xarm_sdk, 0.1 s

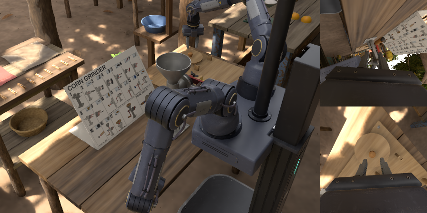R 567 -401 900, 0 0 -100, -70 -72 0, 38. L 165 428 928, 48 -78 -39, 85 31 43, 28. Base. Camera -359 1013 1856, 49 -59 -64, -78 -63 -1
right.set_servo_cartesian([566.6, -401.4, 900.2, 179.9, 0.1, -44.3])
right.set_gripper_position(292)
left.set_servo_cartesian([164.9, 427.6, 927.7, 132.5, 54.8, 68.5])
left.set_gripper_position(216)
base.move(0.0, 0.0, 0.0)

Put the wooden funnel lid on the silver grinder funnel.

right.set_servo_cartesian([568.4, -407.7, 890.5, 179.9, -0.2, -45.0])
left.set_servo_cartesian([164.9, 428.0, 927.5, 132.5, 54.8, 68.5])
